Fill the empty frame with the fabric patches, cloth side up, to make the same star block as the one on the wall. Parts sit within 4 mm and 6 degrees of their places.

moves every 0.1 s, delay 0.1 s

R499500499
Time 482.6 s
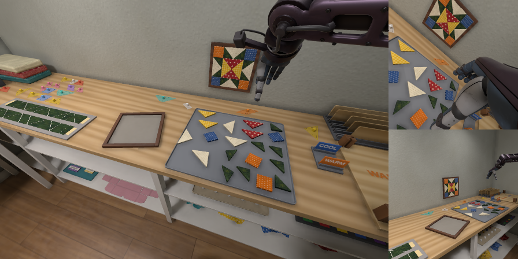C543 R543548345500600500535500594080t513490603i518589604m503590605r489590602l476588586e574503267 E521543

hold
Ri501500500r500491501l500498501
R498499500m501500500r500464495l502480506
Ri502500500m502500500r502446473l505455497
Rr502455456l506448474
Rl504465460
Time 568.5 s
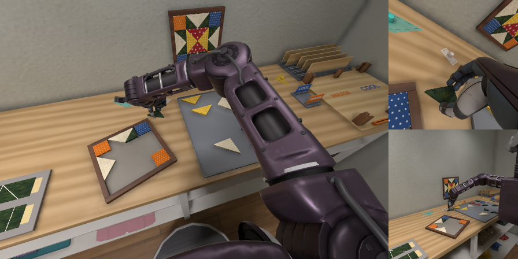C552 R460610361499600500518500598029t513518604i520559605m505560605r492535551l482533546e518541322 E483552

B487522499
B481534499
B476543499
R499498498 B472549499
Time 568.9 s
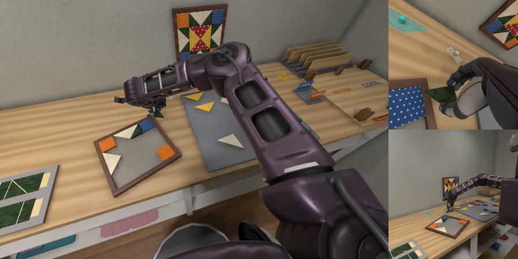C552 R459610361499600500518500598029t513518604i520559605m505560605r492535551l482533546e516541321 E483552

B470552498
B470553498
B471551498
B473547499
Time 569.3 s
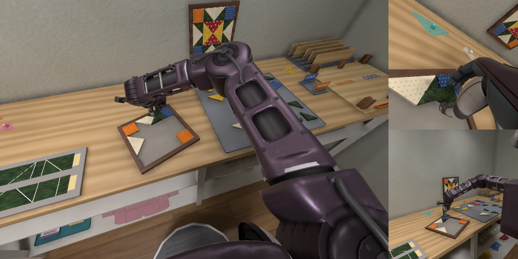C552 R460610361499600500518500598029t513518604i520559605m505560605r492535551l482533546e518541322 E483552

B478539499
B483530499
Rt501505499m500498500 B489518499
B496507500
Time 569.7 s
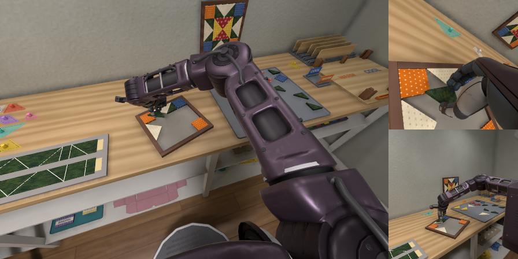C551 R460610362500600501518499598029t513518604i520559605m505560605r492535551l482533546e519541323 E483552

hold
hold
hold
hold
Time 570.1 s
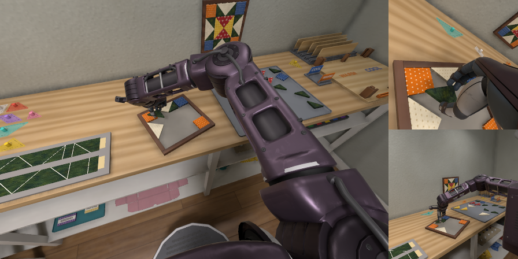C552 R460610361499600500518500598029t513518604i520559606m505560606r492535551l482533546e518541321 E483552

hold
hold
hold
R496506499
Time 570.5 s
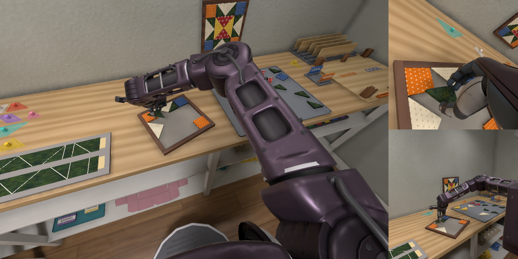C552 R460610362499600500518500598029t513518604i520559606m505560606r492535551l482533546e518541322 E483552

R493511498500499499500
R494515498
R496514499
R498508499
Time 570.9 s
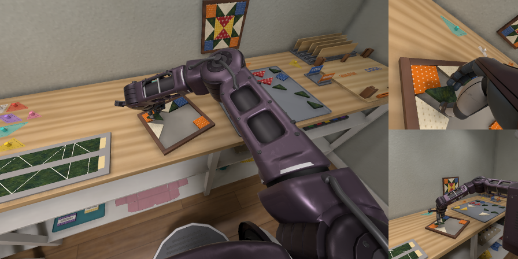C552 R458615361500600500517500599029t513518604i520559606m505560606r492535551l482533546e516544322 E483552

hold
R500500499
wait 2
R500503498500498500500
R500507497500497500500
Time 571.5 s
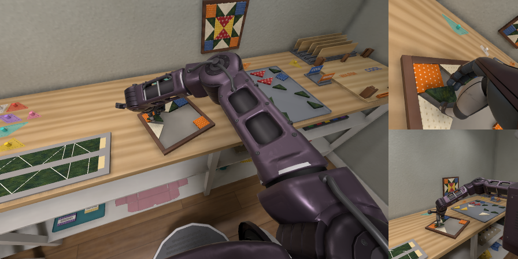C552 R458616361500600500517500599029t513518604i520559606m505560606r492535551l482533546e515546321 E483552

R500510498
R499509499
R498505499
R497501498t500503500
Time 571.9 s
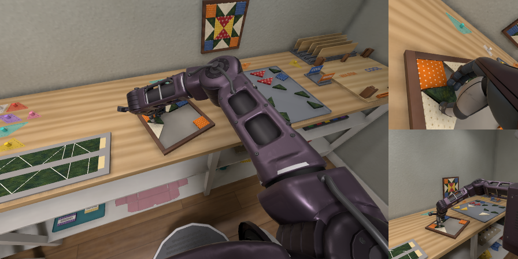C552 R458620361500600500514500599029t513518604i520559606m505560606r492535551l482533546e515548322 E483552

R497499498t500501500i500499500m500499500
Rt500499500i500501500m500501500
Rt500497500i500504500m500504500
hold
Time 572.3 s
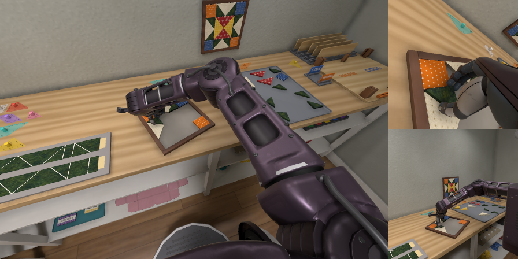C552 R457620361500600500514500599030t513517604i520560606m505560606r492535551l482533546e514548321 E483552

hold
Ri500502500r500500502l500500501
Rr500499502
Rr500499503
Rl500500501
R500496499t499489500i500511500m500511500l500500501
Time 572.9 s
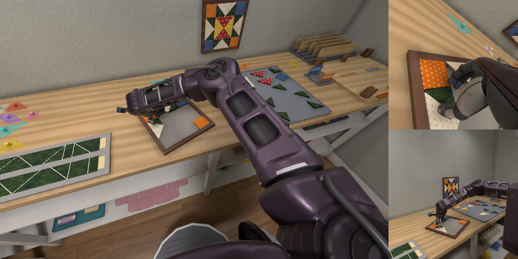C552 R457620361500600500514500599037t513515604i520564606m505564606r492534553l482533547e514548321 E483552

R500490499r500500502l500500501
R503482499l500499502
R509477500t500496500e512482502
R519475501500501500500e521478503
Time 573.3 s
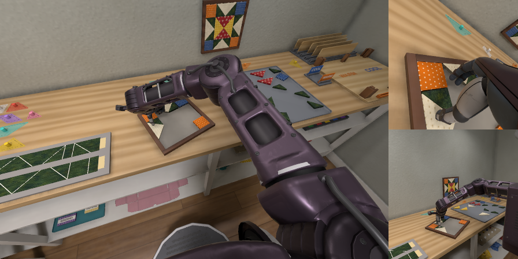C552 R457617361500600500514500599056t512505604i520574606m505574606r492533555l482533548e515546322 E483552

R531479503e529479504
R542484504500502500500
R550490506500503500500
R554494506500503500500
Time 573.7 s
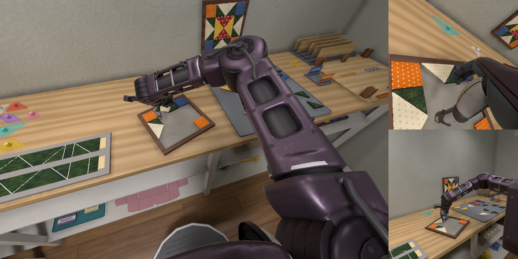C552 R469608362500600500516500599059t512504605i520575606m505575606r492533556l482532550e527538323 E483552

R555497506500503500500e547494498
R554499505500503500500e546494495
R554500505499503500500e544497493
R555500506500503499500e546499490
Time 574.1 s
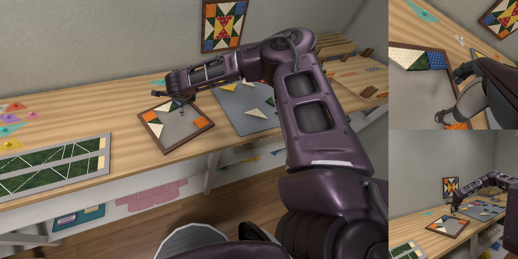C552 R491607365499600501520500598059t512504605i520575606m505575606r492533556l482532550e546535323 E483552

R554499506500503499500e543500488
R554499506500503500500e543501485
R554499506500503500500
R554499506500503500500e542510481
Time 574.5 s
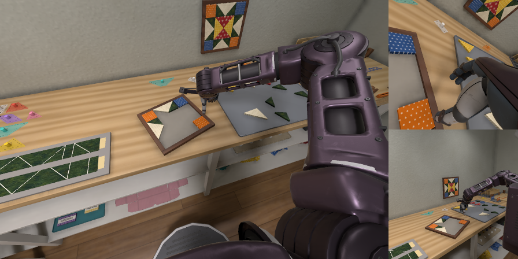C552 R514607368499600500524500597059t512504605i520575606m505575606r492533556l482532550e564535318 E483552

R554500505500503499500e541513479
R554500505500503499500e537513478
R554499506500503500500e535513476
R555501506500503500500
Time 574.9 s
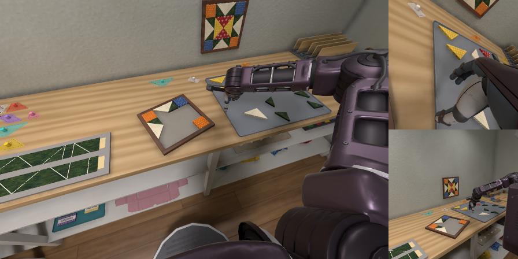C552 R536607371500600500528500596059t512504605i520575606m505575606r492533556l482532550e581539309 E483552

R555505506500503499500
R551510506500503499500
R545513505
R537517504501502500500
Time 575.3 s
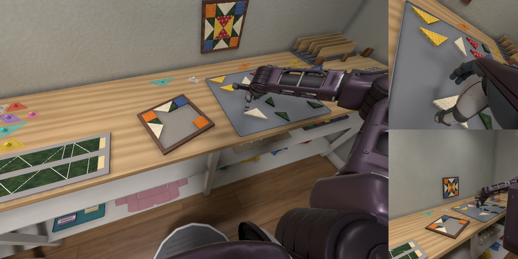C552 R558609374500600500532500595059t512504605i520575606m505575606r492533556l482532550e591544301 E483552

R526520502
R514517501
R505509500
hold
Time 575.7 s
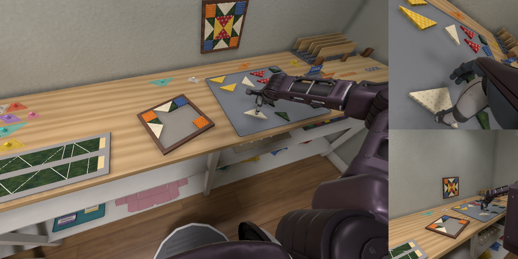C552 R570616375500600500533500594059t512504605i520575606m505575606r492533556l482532550e594547298 E483552

hold
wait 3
R498499500
hold
hold
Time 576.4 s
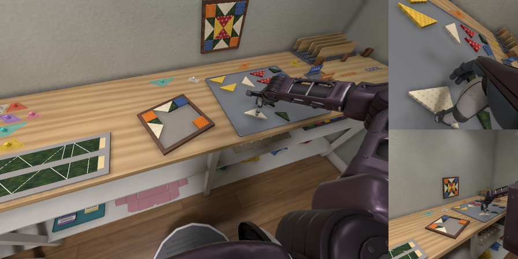C552 R570617375500600500533500594059t512504605i520575606m505575606r492533556l482532550e594548298 E483552

hold
R499504498500501500500
R499509497
R499511497
R499509498499500499500
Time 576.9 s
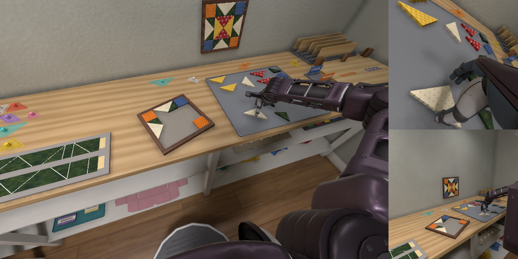C552 R570619375500600500534500594059t512504605i520575606m505575606r492533556l482532550e594548299 E483552

R499506499
R500503499500500500500t500505500i500496500m500495500
R500501499
R500500499i500496500m500495500
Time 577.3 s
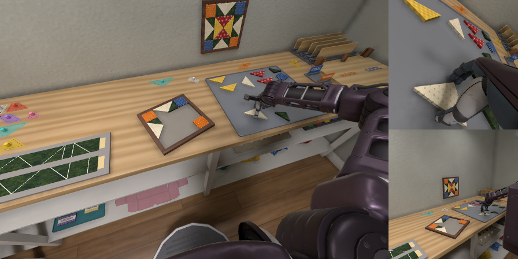C552 R570622375500600500534500594057t512504605i520574606m505574606r492533556l482532550e593549299 E483552

Rt500504500i500496500m500495500
R499500500t500504500i500496500
Rt500501500i499500500m500499500
R499498499t500504500i500499500m500498499r500500498l501501499
R499488499l501501498
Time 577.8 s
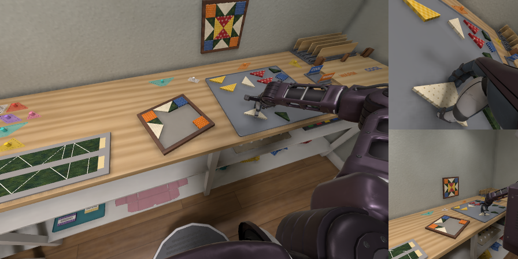C552 R570622375500600500534500594047t512509605i520569606m505568606r492533556l482532550e593549299 E483552

R499480499t500505500i500498500r500500497
R499483499i500497500m500497500l500500498
Rr499500498l500500498
Rr499501498
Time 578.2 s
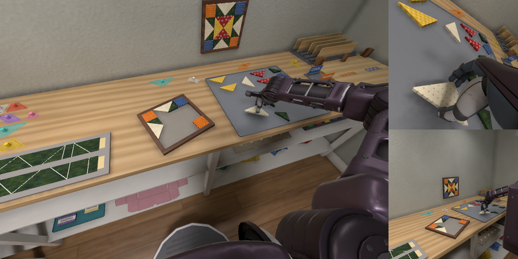C552 R570617375500600500534500594046t512510605i520569606m505568605r492534553l483533548e594548298 E483552

hold
hold
R493489497500498500500
R485480494500495500500
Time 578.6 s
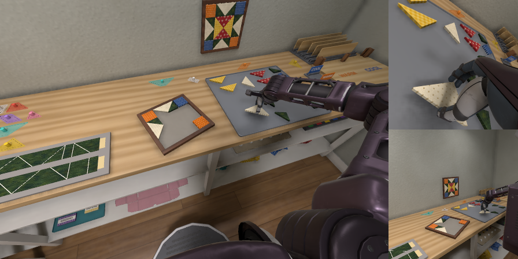C552 R570617375500600500534500594045t512510605i520568606m505567605r491534551l482533546e594548298 E483552

R473478490500491500500
R462483486500487500500
R453488483500484500500
R447493481500482500500
